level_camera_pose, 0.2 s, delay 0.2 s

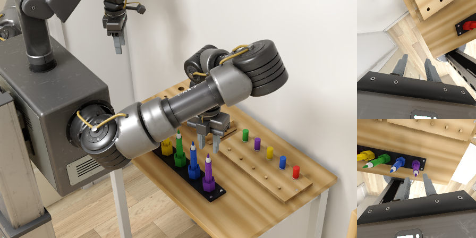R 34 1139 1258, 0 100 0, 88 0 -47, 33. L -249 1085 1720, 1 100 0, -11 0 -99, 45. Base. Camera 1316, -3 64 77, 100 5 0
R509785565500600500588500453033 L438771680501600500489500401045 B500500500

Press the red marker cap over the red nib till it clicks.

R529781566500600500595500470033
